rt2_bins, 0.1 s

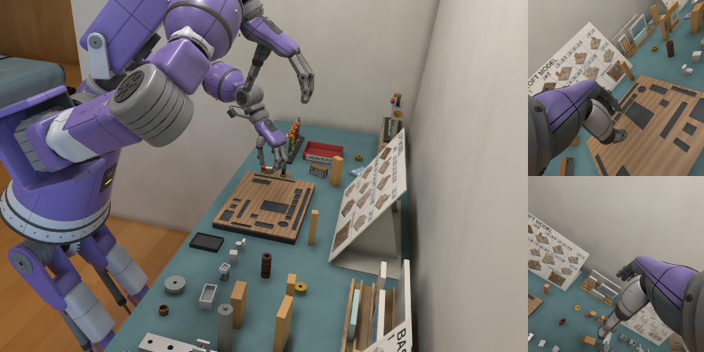R 462 -26 1304, 0 0 -100, 100 0 0, 96, tips 15 -12 123, 21 106 124, 4 106 125, -13 107 122. L 369 359 945, 0 0 -100, -92 40 0, 37, tips 15 -21 124, 24 -74 125, 7 -73 125, -10 -40 66. Base. Camera 639 -825 1552, -21 86 -47, 96 26 6

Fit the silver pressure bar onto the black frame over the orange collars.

0 128 128 128 128 128 128 0 128 128 128 128 128 128 128 128 128 128 128 128 129 106 129 129 128 118 156 128 128 128 128 128 128 128 128 128 128 128 128 128 128 128
